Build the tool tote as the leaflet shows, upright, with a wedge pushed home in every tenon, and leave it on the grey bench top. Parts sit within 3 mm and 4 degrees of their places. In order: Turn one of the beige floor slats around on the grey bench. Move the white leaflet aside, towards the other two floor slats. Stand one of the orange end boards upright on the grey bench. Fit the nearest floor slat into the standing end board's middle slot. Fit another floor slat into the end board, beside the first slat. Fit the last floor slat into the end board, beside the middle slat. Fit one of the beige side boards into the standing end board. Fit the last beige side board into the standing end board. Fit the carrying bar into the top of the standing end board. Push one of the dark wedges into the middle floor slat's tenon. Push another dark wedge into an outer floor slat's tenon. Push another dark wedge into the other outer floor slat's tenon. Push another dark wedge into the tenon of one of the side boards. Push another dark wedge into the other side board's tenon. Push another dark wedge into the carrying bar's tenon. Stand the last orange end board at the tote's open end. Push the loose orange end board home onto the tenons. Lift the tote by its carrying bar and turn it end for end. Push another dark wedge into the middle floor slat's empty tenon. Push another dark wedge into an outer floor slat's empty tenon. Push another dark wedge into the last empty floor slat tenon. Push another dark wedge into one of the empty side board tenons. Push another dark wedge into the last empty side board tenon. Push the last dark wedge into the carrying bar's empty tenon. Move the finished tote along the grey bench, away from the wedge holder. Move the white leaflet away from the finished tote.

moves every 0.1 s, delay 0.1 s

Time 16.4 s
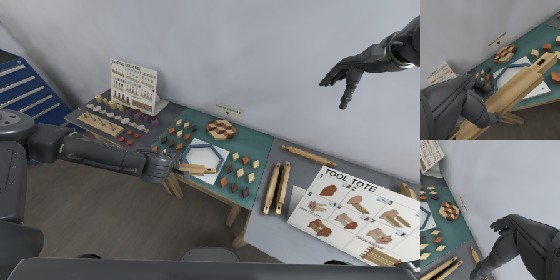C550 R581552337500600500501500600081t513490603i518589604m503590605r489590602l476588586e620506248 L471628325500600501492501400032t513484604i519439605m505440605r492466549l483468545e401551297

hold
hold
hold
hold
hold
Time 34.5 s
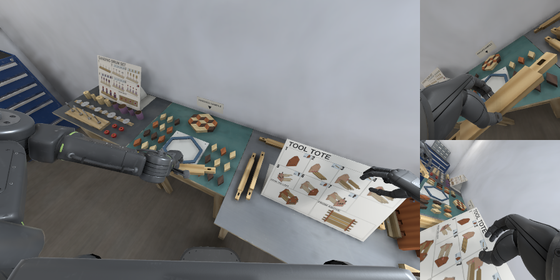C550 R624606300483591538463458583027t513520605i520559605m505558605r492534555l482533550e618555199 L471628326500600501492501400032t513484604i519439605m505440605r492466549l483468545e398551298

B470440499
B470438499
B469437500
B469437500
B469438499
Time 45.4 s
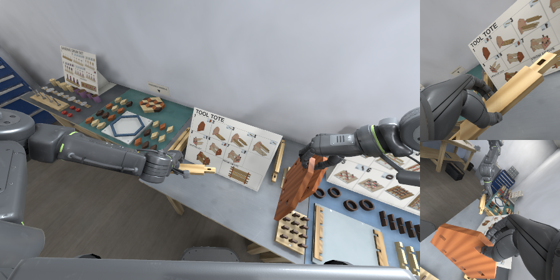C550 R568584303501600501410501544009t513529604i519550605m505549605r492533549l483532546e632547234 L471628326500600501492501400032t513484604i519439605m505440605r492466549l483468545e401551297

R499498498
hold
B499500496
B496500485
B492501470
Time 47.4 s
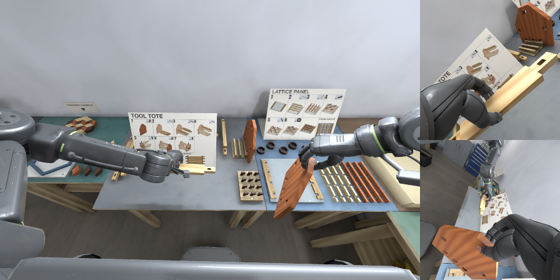C551 R568583302500600500410500543009t513529604i519550605m505549605r492533549l483532546e632547233 L471628325500600500492500400032t513484604i519439605m505440605r492466549l483468545e401551297

hold
hold
hold
R490499506500498500500
R481498514500497500500
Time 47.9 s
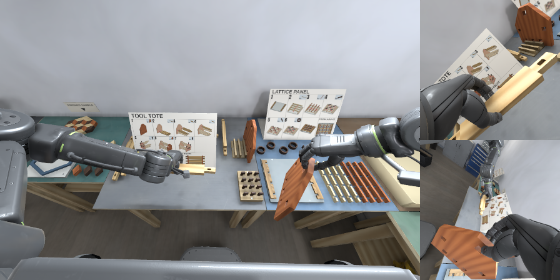C550 R568583302500600500410500543009t513529604i519550605m505549605r492533549l483532546e632547234 L471628326500600501492501400032t513484604i519439605m505440605r492466549l483468545e400551297

R468498525500495499500
R458498533500493499500
R451499539500491499500
R447499541500491499500
R446498542500491500500e471487576
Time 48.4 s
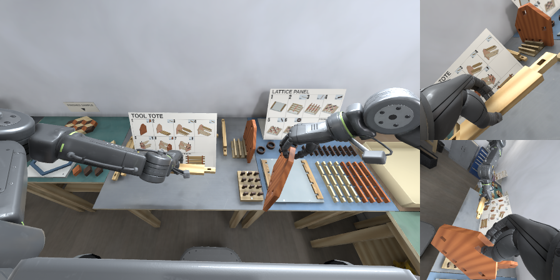C550 R554583314502600499406502535009t513529604i519550605m505549605r492533549l483532546e628543260 L471628326500600501492501400032t513484604i519439605m505440605r492466549l483468545e400551297

R445499541501491500500
R444504537501491500500
R443510532501491499500
R444521521501491499500
R445531510501491500500
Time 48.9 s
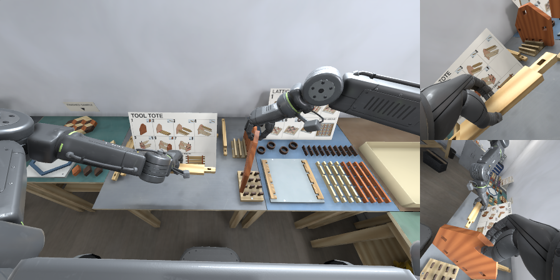C551 R532585329503600499403503523009t513529604i519550605m505549605r492533549l483532546e613540286 L471628325500600501492501400032t513484604i519439605m505440605r492466549l483468545e401550297

R449540498501491500500e464514537
R452545490501490500500e466517532
R455548484501490500500e466518528
R457550482501490500500e466522525
R460551483501491500500e465523523
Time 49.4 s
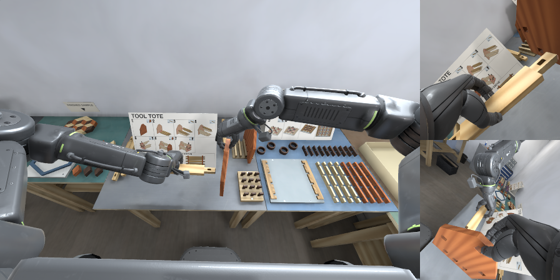C551 R514601329504600499401504511009t513529604i519550605m505549605r492533549l483532546e602545297 L471629325500600501492501400032t513484604i519439605m505440605r492466549l483468545e401551297

R464551485501492500500
R474547488
R485539492500497500500
R494525495
hold
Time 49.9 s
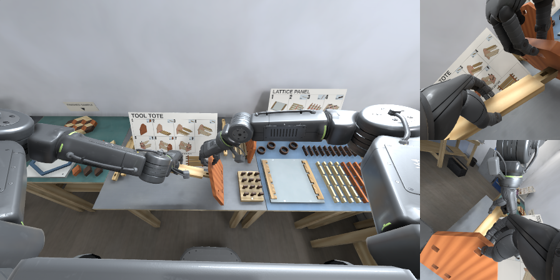C551 R502620324505600500400505501009t512529604i519550605m505550606r492533549l483532546e591554304 L471628325500600501492501400030t513483604i519443604m505438606r492466549l483468545e401551296

Li499507498
R501500498501500500500 Lt500475490m500523491
Lt501478490m500517493
Ll500500501
Li500504498m500501500
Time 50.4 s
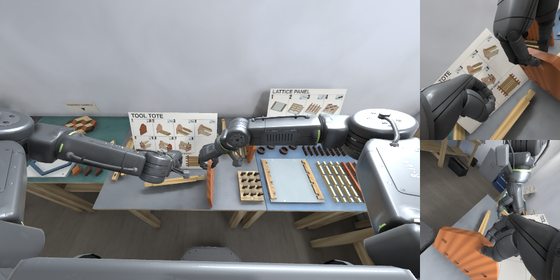C551 R501624324505600500400505500009t513528604i519550605m505549606r492533549l483532546e589556304 L471628325500600501492501400000t515459597i518452602m504455599r492466549l483468545e401551297

Lt501493496
hold
hold
R501499499
hold
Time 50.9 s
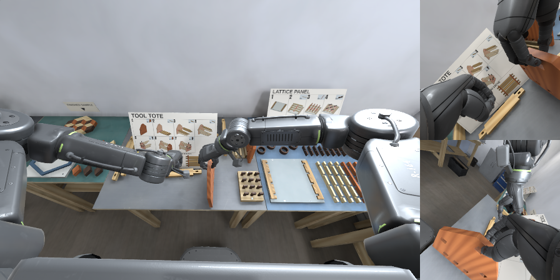C551 R501624324505600500400505501009t513528604i519550605m505549606r492533549l483532546e590556304 L471628325500600501492501400000t515457596i518451602m505455599r492466549l482468546e401551297

hold
hold
R501499499499498501500
R502500499498497502500
R502500499498496503500
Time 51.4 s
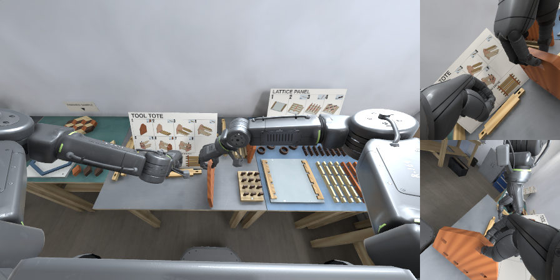C551 R501624324505600500400505500009t513528604i519550605m505549606r492533549l483532546e590557304 L471628325500600501492501400000t515457596i518451602m505455599r492466549l482468546e401551297

R503501499498496503500
R502500499498497502500
hold
hold
hold
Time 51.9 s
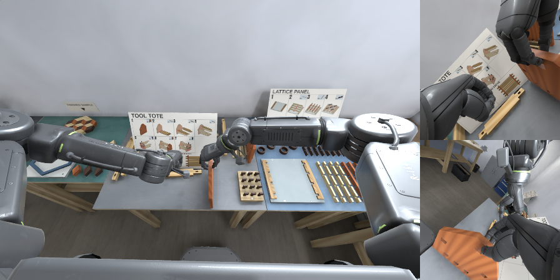C551 R502624324501600497400501495009t513528604i519550605m505549606r492533549l483532546e590559303 L471628325500600501492501400000t515457596i518451602m505455599r492466549l482468546e401551297

hold
R501502498
R501506497500499499500
R501508498
R500508498
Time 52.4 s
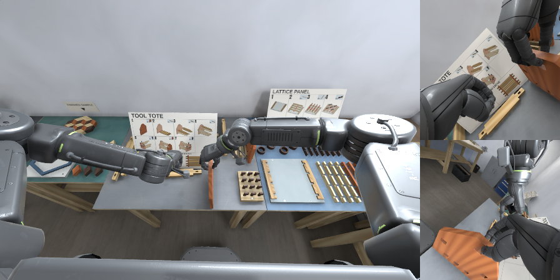C551 R502625324501600497400501495009t513528604i519550605m505549606r492533549l483532546e591559303 L471628325500600501492501400000t515457596i518451602m505455599r492466549l482468546e401551297

R500505499
hold
hold
L488497499
L474495499
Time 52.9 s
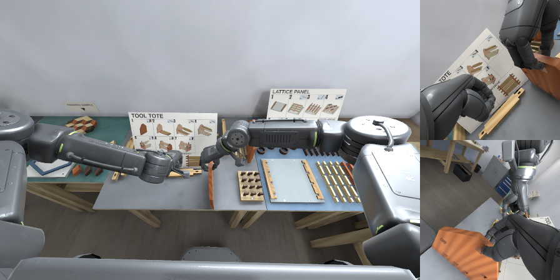C550 R502627324502600497400502494009t513528604i519550605m505549605r492533549l483532546e590560304 L471628325500600501492501400000t515457596i518451602m505455599r492466549l482468546e401551297

L456491499500499499500
L442489499e452496444
L433487500500498499500e450500431
L429487499e454501424
L428487499e463500424
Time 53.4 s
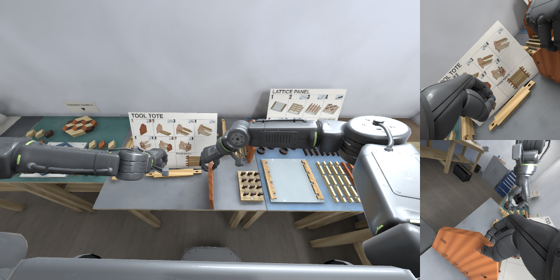C550 R502628324502600497400502494009t513528604i519550605m505549605r492533549l483532546e590561303 L451625326501600500494500400000t515457596i518451602m505455599r492466549l482468546e382549274

L429489499500499500500e472499428
L433495498500498499500
L443503497
L477517496
L513530496500499500500
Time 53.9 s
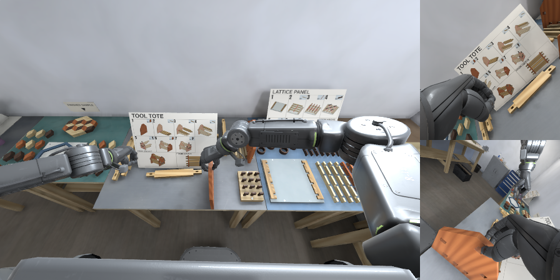C550 R502628324502600497400502494009t513528604i519550605m505549605r492533549l483532546e590561304 L424623325503600500496500400000t515457596i518451602m505455599r492466549l482468546e374550251

L540541497500498500500
R502501499 L551547498
L554550498
L553551497500499499500
L552552497500499498500
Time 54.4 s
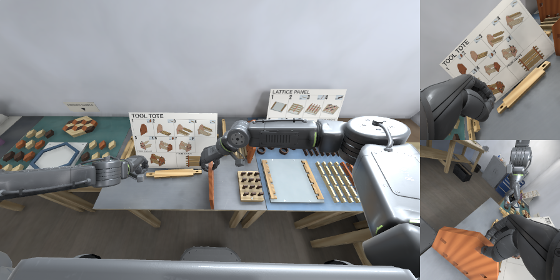C550 R502628324502600497400502494009t513528604i519550605m505549605r492533549l483532546e590561304 L439640325502600500497500400000t515457596i518451602m505455599r492466549l482468546e382557272

L551553497
L549553498501499499500e543545538
L546554498501499499500e544544531
L535549498e539539522
L524542498
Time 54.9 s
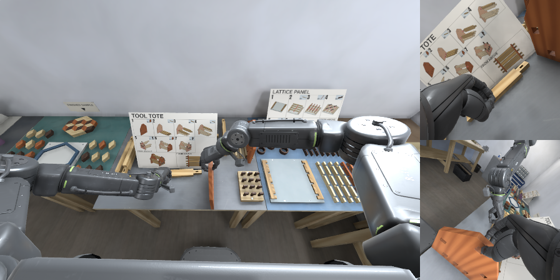C550 R502628324502600497400502494009t513528604i519550605m505549605r492533549l483532546e590561303 L457660324504600500499500400000t515457596i518451602m505455599r492466549l482468546e395572285

L512527498
L505514499
hold
hold
hold
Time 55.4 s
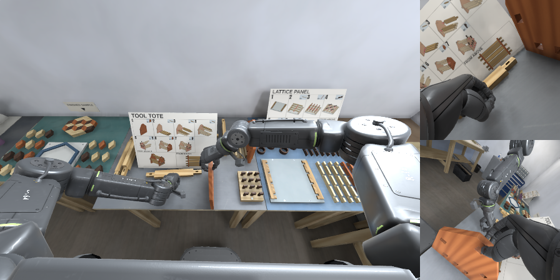C550 R502628324502600497400502494009t513528604i519550605m505549605r492533549l483532546e590561303 L462671324504600500499500400000t515457596i518451602m505455599r492466549l482468546e403580288

hold
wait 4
L498492506501499500500t498523508i502489503m501485506r500500503l500500502
L494485515503498501500t498528508i502484503m501480506
L488482531507496502500t498532507i502480502m501477504r500500503l500500502
L482483543510495503500i501487501m500486501e500490506
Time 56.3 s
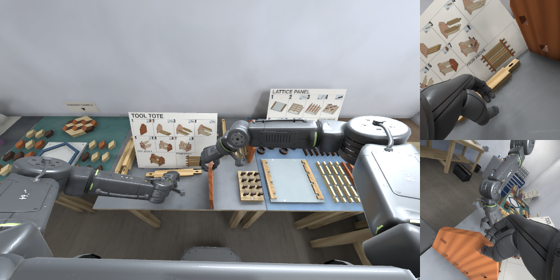C550 R502628324502600497400502494009t513528604i519550605m505549605r492533549l483532546e590561304 L461668329503600503501503400032t513482604i520437605m505437605r492466552l482468548e402578289

L481487546510494504500i500493500r500500502l500500501
L483492539509495503500
L489495526506497502500r500500502
Lr500500502l500499501
hold
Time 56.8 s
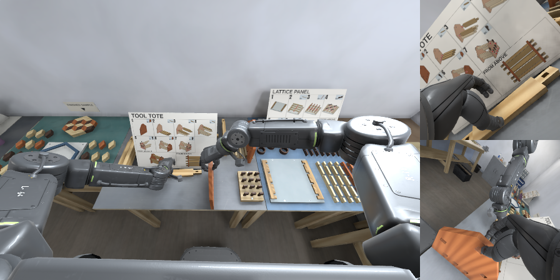C550 R502628324502600497400502494009t513528604i519550605m505549605r492533549l483532546e590561303 L455665343500599513506513401049t513491604i520430605m505430605r492466554l482468549e402576290

hold
hold
hold
L501508499
L501516499
L501521499
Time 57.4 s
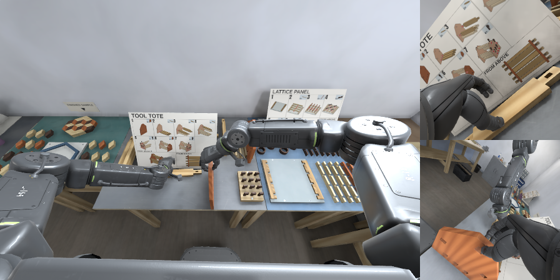C550 R502628324502600497400502494009t513528604i519550605m505549605r492533549l483532546e590561303 L454666343499599514506514401049t513491604i520430605m505430605r492466555l482467550e403577290

L500521498
L500520498e511511502
L500517498
L500511499501499501500
hold
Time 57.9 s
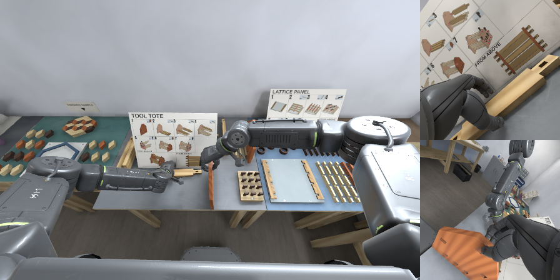C550 R502628324502600497400502494009t513528604i519550605m505549605r492533549l483532546e590561303 L454674343499599514506514401049t513491604i520430605m505430605r492466555l482467550e406582290

L501502499
L501500499500500500500
hold
hold
Lt500495500i500505500m500505500
hold
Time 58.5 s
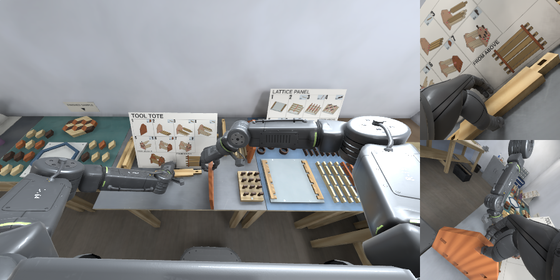C550 R502628324502600497400502494009t513528604i519550605m505549605r492533549l483532546e590561303 L455675343499599514507514401049t513491604i520430605m505430605r492466555l482467550e407583291

Lt500495500i500505500m500505500
Lt500496500i500505500m500505500
Lt500496500i500505500m500505500
Lt500496500i500505500m500505500
Lt500499500i499500500m500501500
L500500499t501487498i499505499m500506498r500500499l501500499
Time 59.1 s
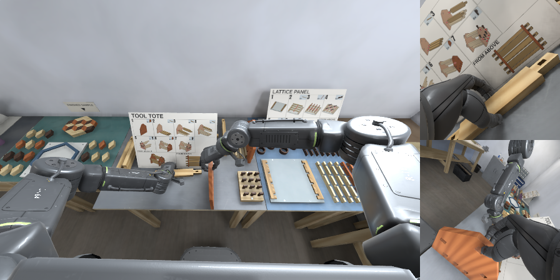C550 R502628324502600497400502494009t513528604i519550605m505549605r492533549l483532546e590561303 L455675343499599514507514401036t513486605i520437605m505438606r492466555l482467550e407583290

Lt502474493i499511497m500511495r500500497l501500498
Lt503467489i499515496m500515494
Ll501500498
Lt503468488i498516496m499517494r500500498l500500498
Lt503468489r500500498
Lr500500498l500500498
hold
Lr500500498l500499498
Li499516496l501501500
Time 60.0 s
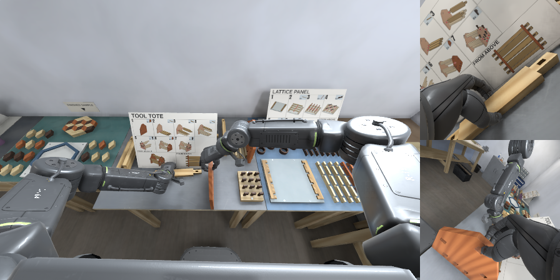C550 R502628324502600497400502494009t513528604i519550605m505549605r492533549l483532546e590561303 L454675343499599514507514401032t513484604i520439605m505439605r492467549l483468545e407583290

hold
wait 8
L500492499
L500484498
L502476493
L505473485500501499500
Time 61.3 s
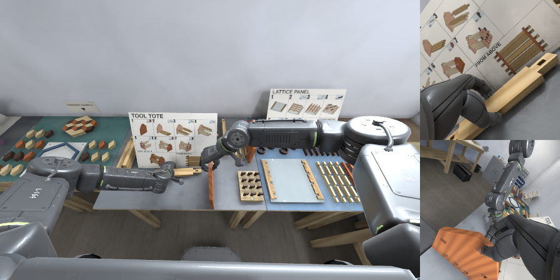C550 R502628324502600497400502494009t513528604i519550605m505549605r492533549l483532546e590561303 L454673343499599514507514401032t513484604i520439605m505439605r492467549l483468545e406582290

L510475470500503497500e484489493
L515482458500505496500e486495490
L518494453499506496500e491502490
L519506455499505496500e498511491
L516517468e506516495
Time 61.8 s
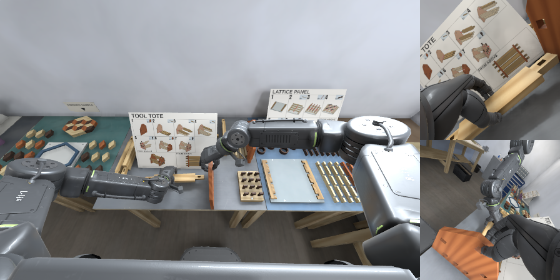C550 R502628324502600497400502494009t513528604i519550605m505549605r492533549l483532546e590561304 L459666330503599514502514401032t513484604i520439605m505439605r492467549l483468545e401579287

L512521482
L507517492
L503510497
hold
hold
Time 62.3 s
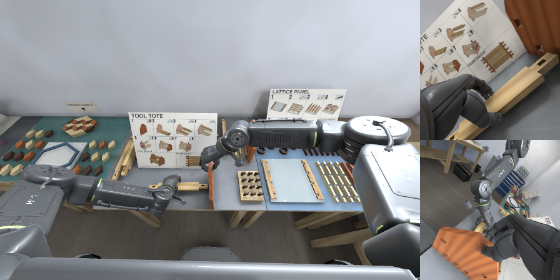C550 R502628324502600497400502494009t513528604i519550605m505549605r492533549l483532546e590561303 L463672324505599513501513401032t513484604i520439605m505439605r492467549l483468545e403584286

hold
L501499499
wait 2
L505499499499501500500
L509499499499501499500
L511498499
L511498499
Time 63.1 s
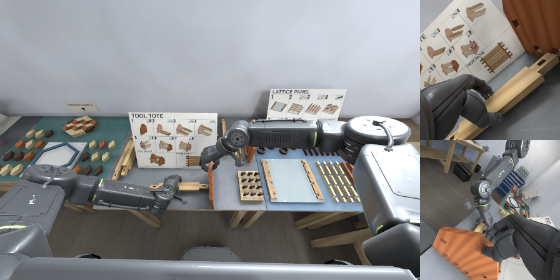C550 R502628324502600497400502494009t513528604i519550605m505549605r492533549l483532546e590561304 L465672324506599513500513401032t513484604i520439605m505439605r492467549l483468545e404584286

L510499499499500500500
L509499499
L507499499
hold
hold
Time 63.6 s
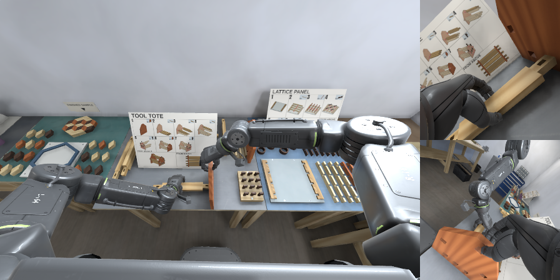C550 R502628324502600497400502494009t513528604i519550605m505549605r492533549l483532546e590561304 L468672324506599512500512401032t513484604i520439605m505439605r492467549l483468545e406585287

hold
hold
L506499499
L511499499
L516499499e512504507
L518498499e514504508
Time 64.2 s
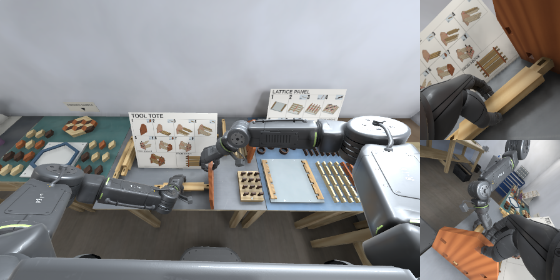C550 R502628324502600497400502494009t513528604i519550605m505549605r492533549l483532546e590561304 L470672324506599512500512401032t513484604i520439605m505439605r492467549l483468545e407586288

L519498499e514504507
L518498499e513505506
L513499498e510504504
L507499499e506502503
hold
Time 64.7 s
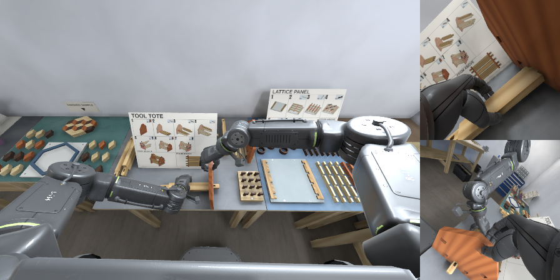C550 R502628324502600497400502494009t513528604i519550605m505549605r492533549l483532546e590561304 L477671324506599511500511401032t513484604i520439605m505439605r492467549l483468545e412588290

hold
hold
hold
L501500499501500499500
L501501499501500498500
L501501499500500497500
